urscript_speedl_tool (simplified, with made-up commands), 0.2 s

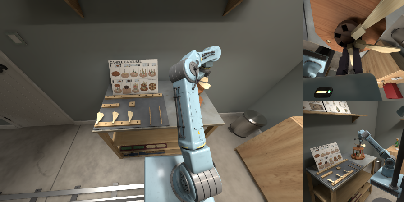R 347 446 616, -4 100 1, 73 2 68, 11. Base. Camera 660, 0 73 68, 100 0 0

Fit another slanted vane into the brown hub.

speedl(in_tool([0.000, 0.000, 0.000, 0.00, 0.00, 0.00]), a=5)
rq_move(255)
set_base([0.000, 0.000, 0.00])
